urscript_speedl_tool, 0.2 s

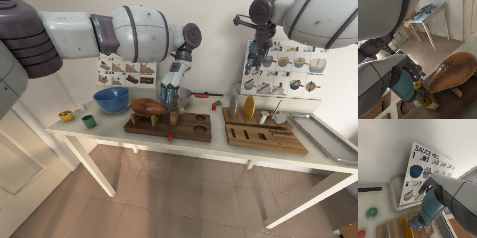R 368 150 624, 1 100 -1, 77 0 64, 59, tips 21 4 153, 21 112 155, 9 54 93. L -28 250 443, 0 100 0, 35 0 94, 34, tips 22 -31 153, 34 -85 154, 9 -86 154. Base. Head 0 36. Camera 393, 0 59 80, 100 0 0

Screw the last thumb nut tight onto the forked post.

speedl(in_tool([0.000, 0.000, 0.000, 0.00, 0.00, 0.00]), a=5) # right
rq_move(129) # right
set_thumb([0.000, 0.000, 0.000]) # right
set_index([0.000, 0.000, 0.000]) # right
set_middle([0.000, 0.000, 0.000]) # right
speedl(in_tool([0.002, 0.004, -0.020, 0.00, 0.00, -0.87]), a=5) # left
rq_move(180) # left
set_thumb([0.000, 0.000, 0.000]) # left
set_index([0.000, 0.000, 0.000]) # left
set_middle([0.000, 0.000, 0.000]) # left
set_base([0.000, 0.000, 0.00])
set_head([0.00, 0.00])
